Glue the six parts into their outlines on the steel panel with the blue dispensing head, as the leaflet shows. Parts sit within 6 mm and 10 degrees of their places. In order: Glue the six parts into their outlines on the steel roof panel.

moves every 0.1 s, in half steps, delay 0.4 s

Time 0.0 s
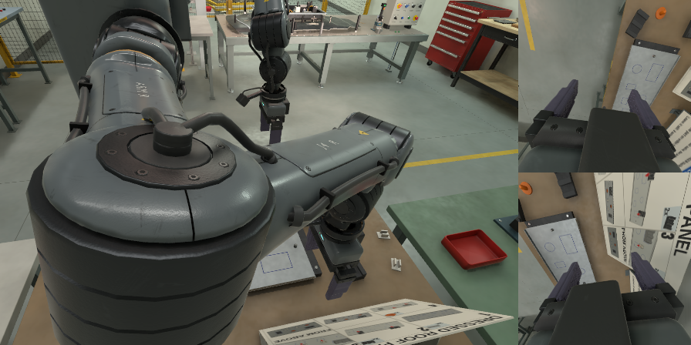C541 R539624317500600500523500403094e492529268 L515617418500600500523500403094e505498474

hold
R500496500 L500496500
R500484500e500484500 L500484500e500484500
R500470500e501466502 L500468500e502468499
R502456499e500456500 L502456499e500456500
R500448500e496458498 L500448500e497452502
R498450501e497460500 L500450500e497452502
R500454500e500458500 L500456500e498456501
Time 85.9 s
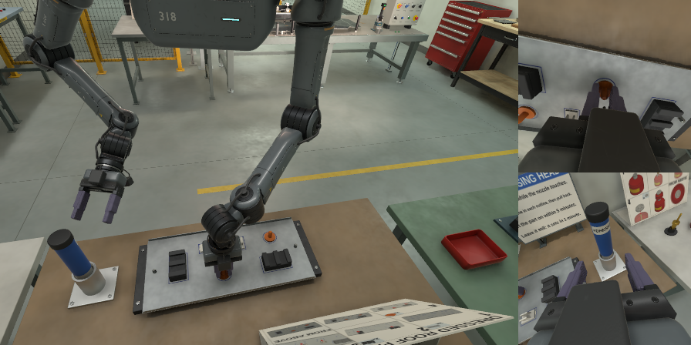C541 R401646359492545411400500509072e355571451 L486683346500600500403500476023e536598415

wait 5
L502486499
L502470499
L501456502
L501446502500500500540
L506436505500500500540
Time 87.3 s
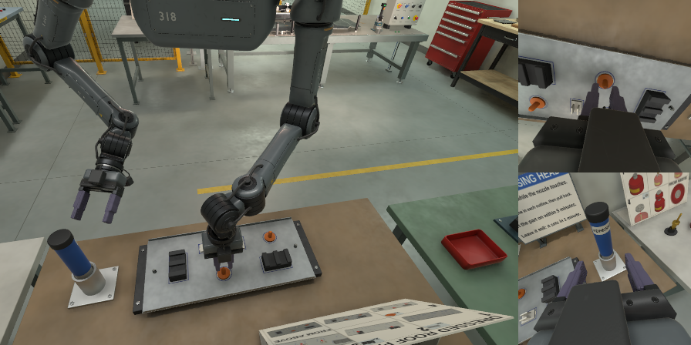C541 R401646359492545411400500509072e355571451 L487671346500600500403499477023e536599419

L551464530
L537474521
L524484513499500498500
hold
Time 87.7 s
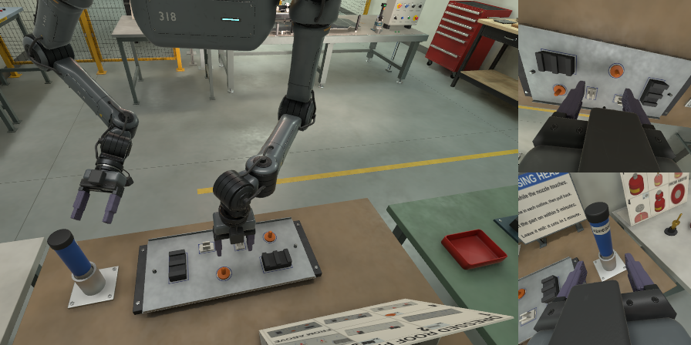C541 R401646359492545411400500509072e355571451 L497657352500600500403500477084e534599433

L504500502
hold
hold
hold
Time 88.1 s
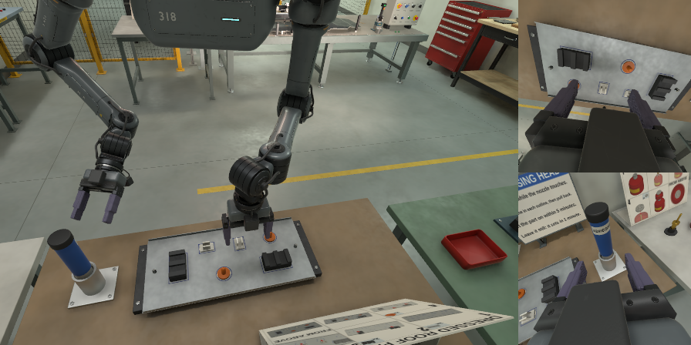C541 R401646359492545411400500509072e355571451 L502653355500600500403500477094e534598438

hold
hold
hold
hold
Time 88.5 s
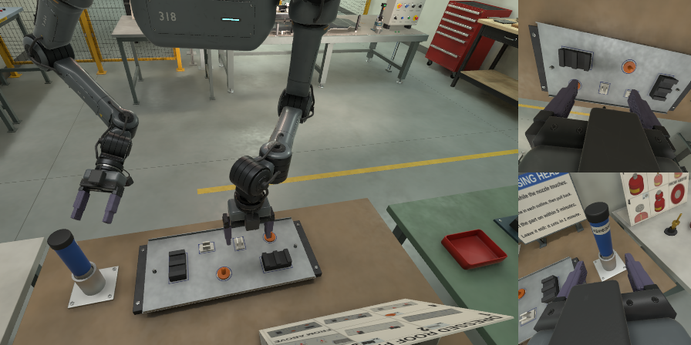C541 R401646359492545411400500509072e355571451 L502653355500600500403500477094e534598438

hold
hold
hold
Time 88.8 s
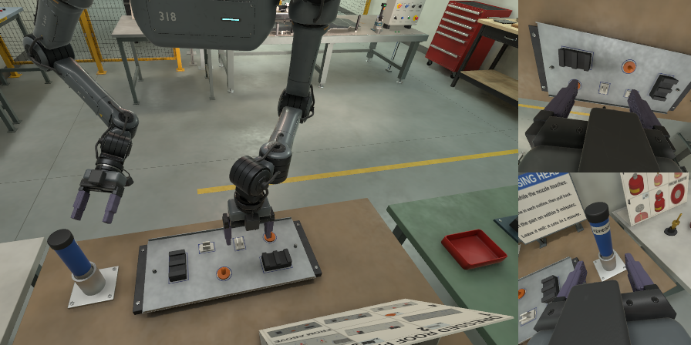C541 R401646359492545411400500509072e355571451 L502653355500600500403500477094e534598438

hold
hold
hold
hold
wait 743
done
